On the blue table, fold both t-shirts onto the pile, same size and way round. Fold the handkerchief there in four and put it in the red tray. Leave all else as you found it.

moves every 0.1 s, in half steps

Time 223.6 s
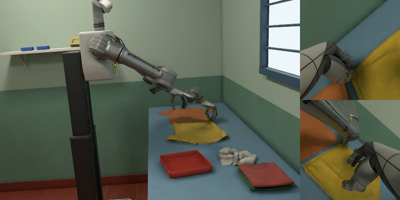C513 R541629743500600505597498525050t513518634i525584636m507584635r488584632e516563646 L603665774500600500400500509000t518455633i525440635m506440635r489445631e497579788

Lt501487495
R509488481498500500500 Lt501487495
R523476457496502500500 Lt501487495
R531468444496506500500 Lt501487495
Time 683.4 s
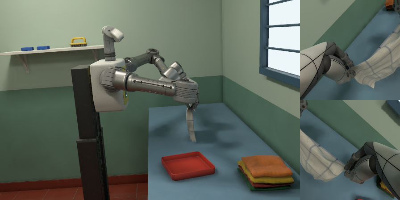C513 R553612675500600500600500502000t518544633i525559635m507562635r489555631e536570586 L563612732500600499406501534000t518456633i524440635m506439635r489443631e501544821

R506476494500498500500t500508497 L482478499502480500500t500494498
R504482494t500508497 L486484497500484500500t500494498e508486492
R502486494t500508497 L489488489500488502500t500494498e517446477
R502486496500498500500t500509497 L488488491502490502500t500494498e516398465
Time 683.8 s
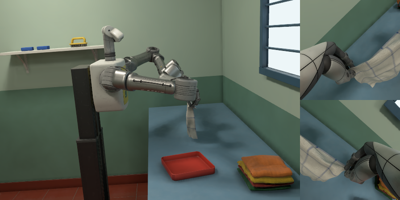C513 R555608674499600499600501503000t518544633i525559635m507562635r489555631e536567584 L560608732500600500402500522000t518456633i524440635m506439635r489443631e502538819

R504486494t500509497 L488486495502488500500t500494498e513368451
R502486494t500509497 L488484499500486500500t500494498e508354434
R502486496t500508497 L488486501500486500500t500494498e504362426
R502488498500498498500t500508497 L490486505502486500500t500494498e502386426
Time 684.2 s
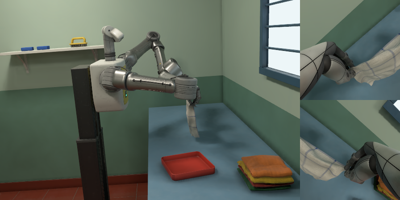C513 R556606673499600499600501504000t518544633i525559635m507562635r489555631e535565584 L558606731500600499401500513000t518456633i524440635m506439635r489443631e504510807

R502488498t500508497 L492488506502488502500t500494498e502418438
R502490500t500509497 L494490504502490502500t500494498e503446454
R500494500t500509497 Lt500494498e506474472
Rt500509497 Lt500494498
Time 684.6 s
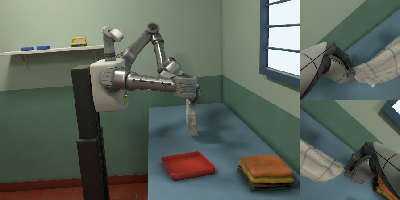C513 R557604673500600499600500505000t518544633i525559635m507562635r489555631e536564584 L557604732500600500400500506000t518456633i524440635m506439635r489443631e504498798

Rt500508497 Lt500494498
Rt500508497 Lt500494498
Rt500508497 Lt500494498
Rt500509497 Lt500494498
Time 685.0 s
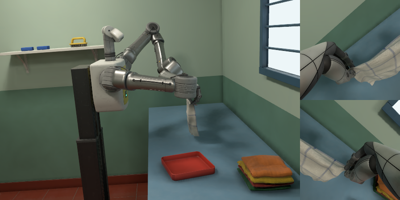C513 R557604673500600499600500505000t518544633i525559635m507562635r489555631e536564584 L557604732499600500400499506000t518456633i524440635m506439635r489443631e504498798

Rt500509497 Lt500494498
Rt500509497 Lt500494498
R500500498t500508497 L498500498t500494498
R500506498502500502500t500508497 L498506498t500494498
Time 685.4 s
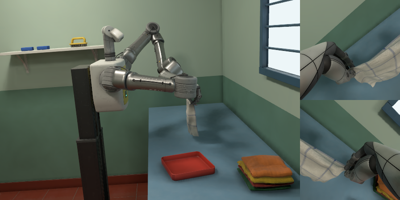C513 R557604673500600499600500505000t518544633i525559635m507562635r489555631e535564583 L557604732499600500400499506000t518456633i524440635m506439635r489443631e504498798

R504516498t500508497 L500514500500498502500t500494498e514524507
R508524498500502504500t500509497 L506522500t500494498e519536511
R510530499500502506500t500509497 L512528501500498504500t500494498e525542510
R514536497500502506500t500509497 L514534499500498504500t500494498e528544508
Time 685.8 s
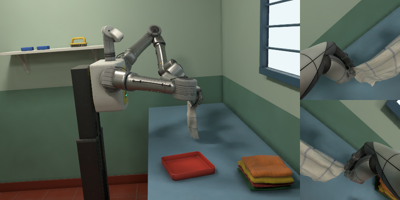C513 R559609673497600500600503504000t518544633i525559635m507562635r489555631e535567583 L559609732497600500400497505000t518456633i524440635m506439635r489443631e507504800

R516538497502502504500t500508497 L516536499500498504500t500494498e528546506
R520536497502500504500t500508497 L520534499500498504500t500494498e528548502
R522532499502500506500t500509497 L522532497500500506500t500494498e526544504
R524532497500500506500t500509497 L524532497500500506500t500494498e526546500
